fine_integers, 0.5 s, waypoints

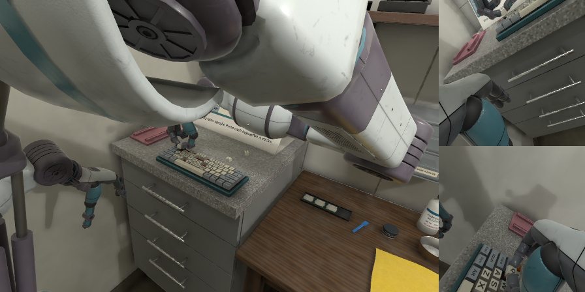R 532 65 913, 0 0 -100, 33 94 0, 3, tips 24 40 133, 27 73 135, 8 54 90. L 292 200 782, 2 2 -100, -100 1 -2, 119, tips 22 14 152, 30 -130 154, 6 -130 154. Base. Camera -162 -305 1332, 84 28 -47, 35 -93 7
53163,6463,91280,5261,30961,-12,270,2439,4028,13348,2688,7288,13539,835,5389,9033,29240,19978,78240,-21865,22185,23,11900,2151,1376,15187,2990,-12961,15359,581,-13013,15448,0,0,0

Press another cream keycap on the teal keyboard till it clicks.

53098,6363,90054,5503,30926,-20,450,2439,3928,13348,2688,7388,13539,832,5387,9021,29220,19974,78234,-21864,22184,26,11900,2138,1350,15194,2993,-12958,15361,575,-13009,15449,0,-5,1
